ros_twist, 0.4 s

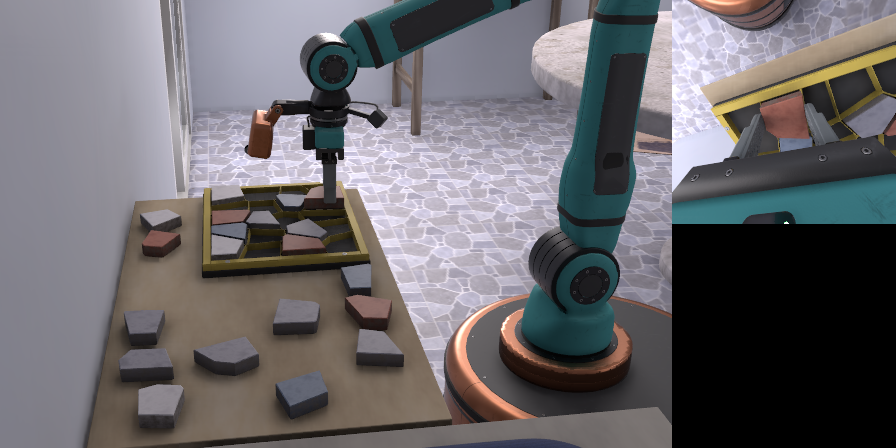R 534 87 850, 0 0 -100, -1 100 0, 57. Camera 548 1505 1423, -2 -91 -41, -100 2 -1

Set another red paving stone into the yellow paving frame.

twist: {linear: {x: 0.001, y: 0.000, z: -0.023}, angular: {x: 0.00, y: 0.00, z: 0.00}}
gripper: {position: 0.053}
